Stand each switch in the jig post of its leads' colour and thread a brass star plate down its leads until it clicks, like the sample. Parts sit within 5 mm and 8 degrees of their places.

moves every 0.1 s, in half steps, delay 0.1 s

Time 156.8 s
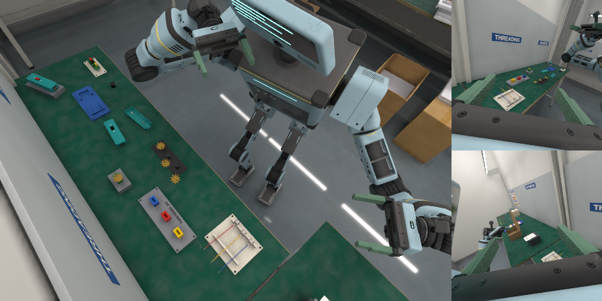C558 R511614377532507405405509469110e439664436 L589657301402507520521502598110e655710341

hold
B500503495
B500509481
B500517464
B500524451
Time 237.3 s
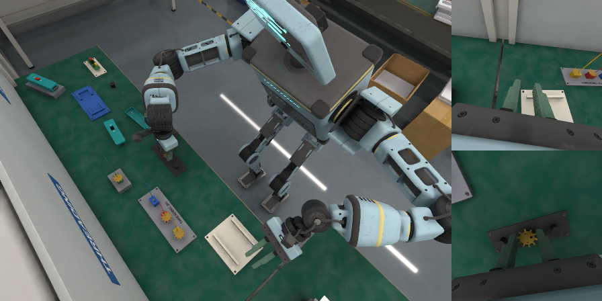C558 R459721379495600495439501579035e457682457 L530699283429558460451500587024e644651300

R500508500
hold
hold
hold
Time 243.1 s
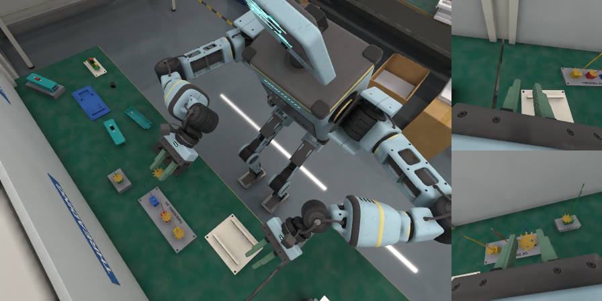C558 R460683338438559448435498576035e463673434 L530699283429558460451500587024e644651300

R488494484
R493498492
hold
R500500500500498500500
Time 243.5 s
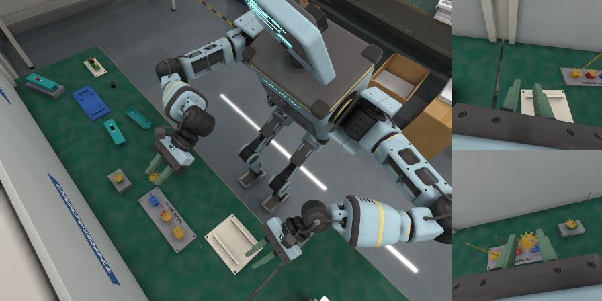C558 R459682336438559448435498576035e464672433 L530699283429558460451500587024e644651300

hold
hold
R494502494
R487502486
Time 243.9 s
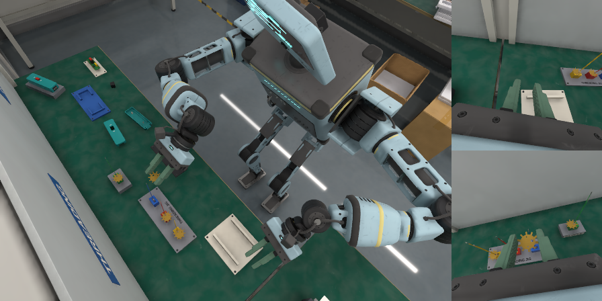C558 R458682335439559448434498575035e464672433 L530699283429558460451500587024e644651300

R482502478499500497500
R481504477
R484506484
R490506490
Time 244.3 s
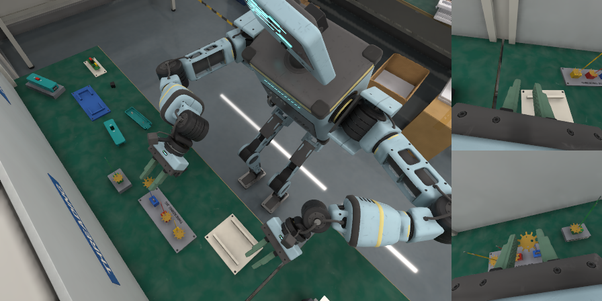C558 R454683331439560448434499575035e465672431 L530699283429558460451500587024e644651300

R496508495
R498510499
R499514502
R499518502
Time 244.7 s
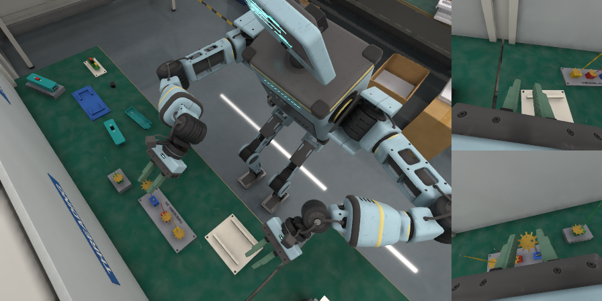C558 R454685330439560447434499575035e465673431 L530699283429558460451500587024e644651300

R499522502
R499526502
R499538502
R500552500500502500500
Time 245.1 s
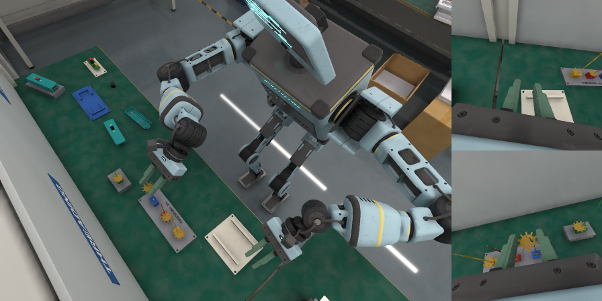C558 R454692331439560447434499575035e465676432 L530699283429558460451500587024e644651300

R500568500
R500574500
R500572500
R500566500
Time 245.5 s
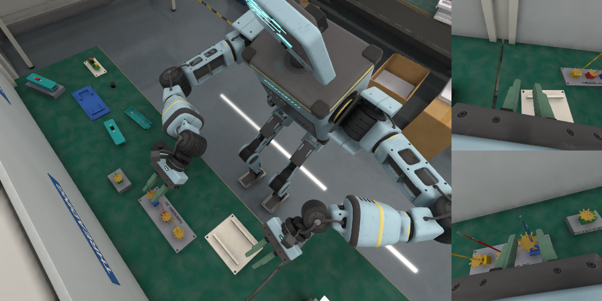C558 R454707331439560448434499576035e466684434 L530699283429558460451500587024e644651300

R500548500
R500526500
R500512500
hold
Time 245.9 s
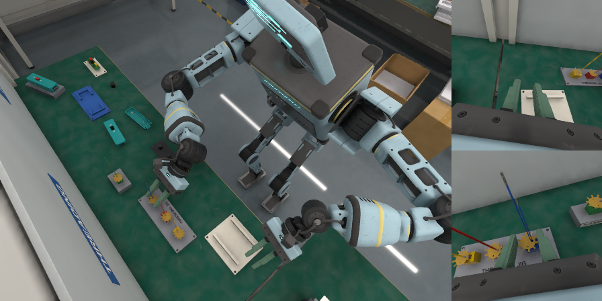C558 R454714331439560448434499575035e467688434 L530699283429558460451500587024e644651300

hold
hold
R500504500
R503508499501498503500
R502512501
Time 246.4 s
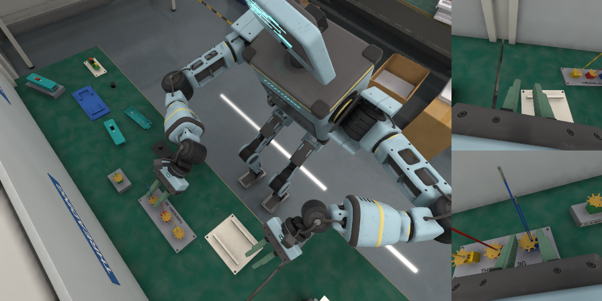C558 R454715331439559447434499575035e467688434 L530699283429558460451500587024e644651300

R500514500
hold
R500504500500500500510
hold
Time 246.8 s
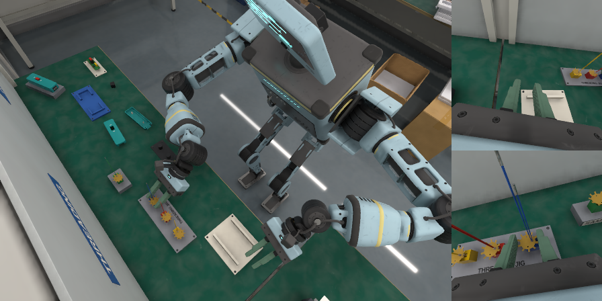C558 R454717331439559447434498575043e468689435 L530699283429558460451500587024e644651300

hold
hold
R500498500
R500486500
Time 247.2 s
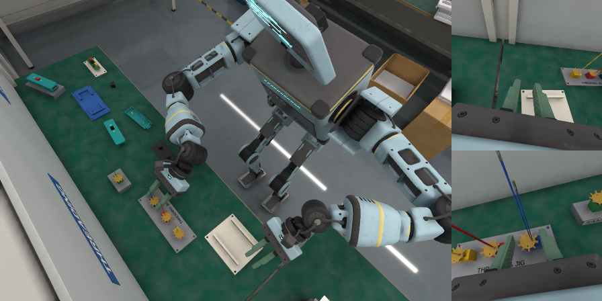C558 R454717331439559447434498575045e468689435 L530699283429558460451500587024e644651300

R500472500
R498478508499500497500
R495492513500500496500
R497500510
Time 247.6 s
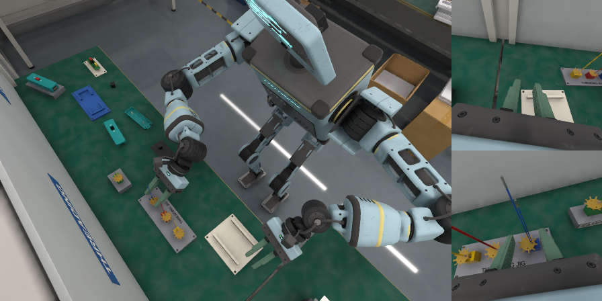C558 R453713332440560447434499575045e466687436 L530699283429558460451500587024e644651300

hold
hold
R500500500500500500464
hold
hold
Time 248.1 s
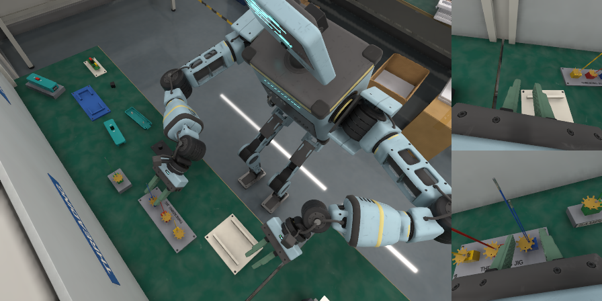C558 R453713332440560447434499575030e466687436 L530699283429558460451500587024e644651300

hold
hold
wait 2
R498506499499500497500
R498512499500500496500
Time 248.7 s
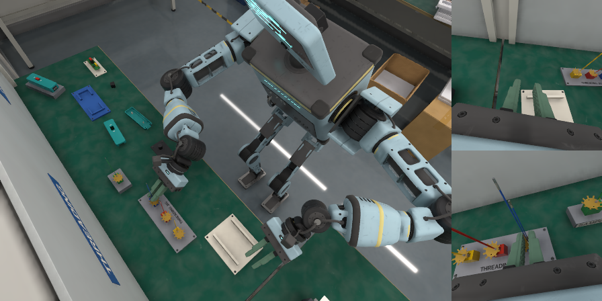C558 R453713332440560447434500575008e466687436 L530699283429558460451500587024e644651300

R498514499
R498514499
R500514500
R499520502
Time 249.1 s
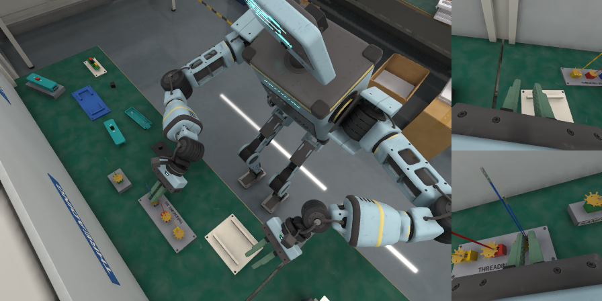C558 R453715332441561447434501575008e466688436 L530699283429558460451500587024e644651300

R499524502
R499528502
hold
R501528503
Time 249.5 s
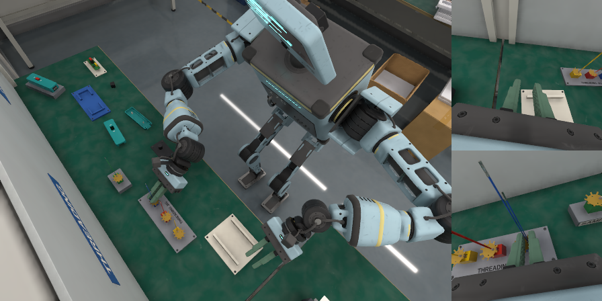C558 R453716332441560446433501575008e467689437 L530698283429558460451500587024e644651300

hold
hold
R501514503
R501502503
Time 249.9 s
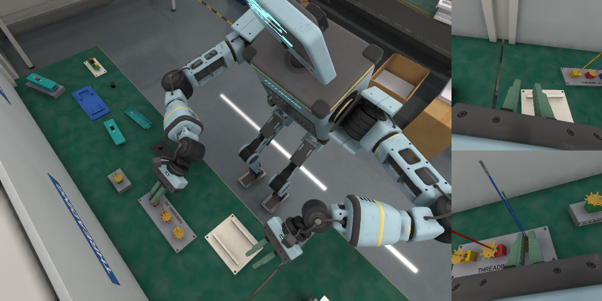C558 R453716332440560446433501575008e466689437 L530699283429558460451500587024e644651300

R501496503505500496500e497488498
R504492505504500498500e497486498
R514482512503500499500
R521474524504500498540
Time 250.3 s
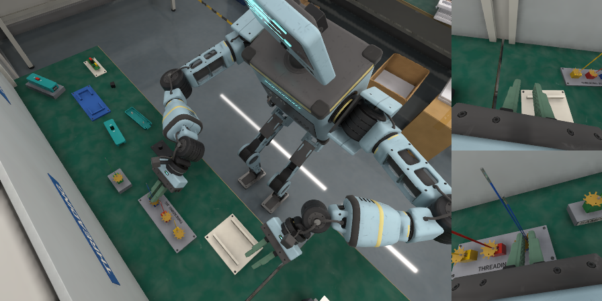C558 R454714333441562448434500575008e466686437 L530699283429558460451500587024e644651300

R522468538503498499540
R519466550500494500540
R511468564499490502533
R502470573498488503500
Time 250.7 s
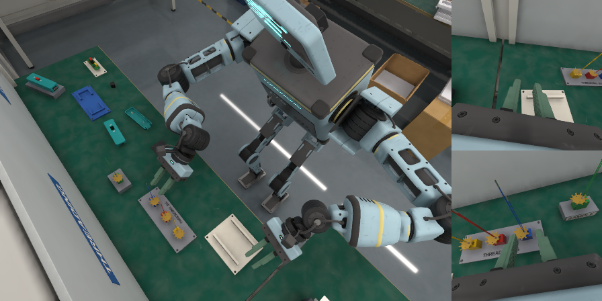C558 R458707342443563447431500573048e461684446 L530699283429558460451500587024e644651300

R495472580498488503500
R491472580498486503500
R490476573496486502500
R492480562497488501500
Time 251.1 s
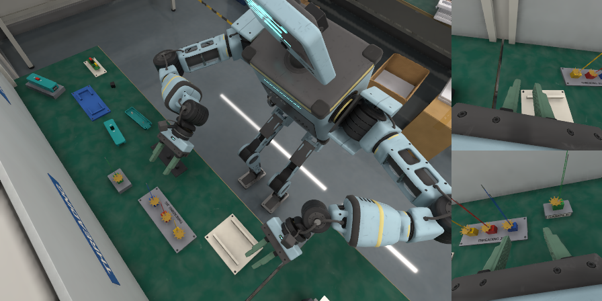C558 R457701360447560440424499565060e456682466 L530699283429558460451500587024e644651300

R495486545499492502500
R497490526
R498496511500498500500
hold
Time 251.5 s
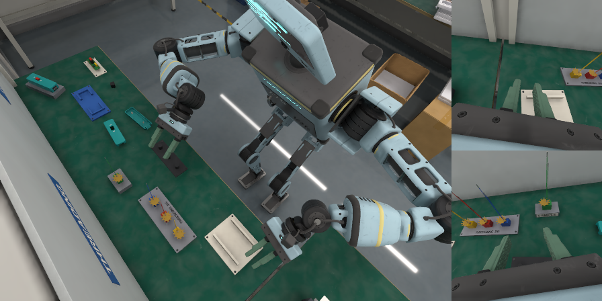C558 R456698368450559437421499562060e455680474 L530699283429558460451500587024e644651300

hold
hold
hold
hold
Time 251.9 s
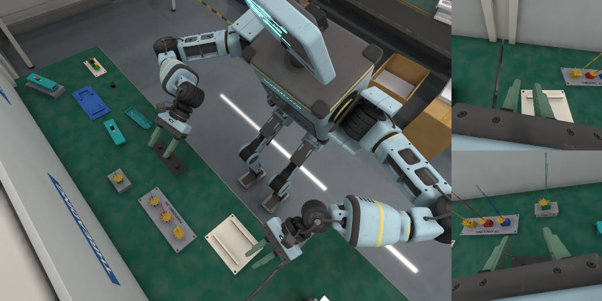C558 R456698369451559437421499561060e455680474 L530699283429558460451500587024e644651300

hold
hold
hold
hold
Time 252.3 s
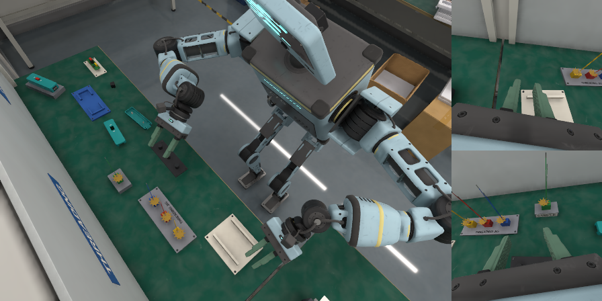C558 R456698369450559437421499561060e455680474 L530699283429558460451500587024e644651300

hold
hold
hold
hold
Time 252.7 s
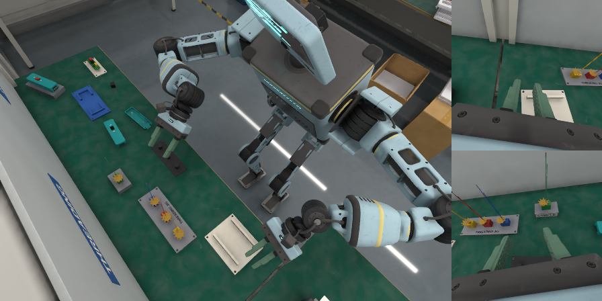C558 R456698369450559437421499561060e455680474 L530699283429558460451500587024e644651300

done
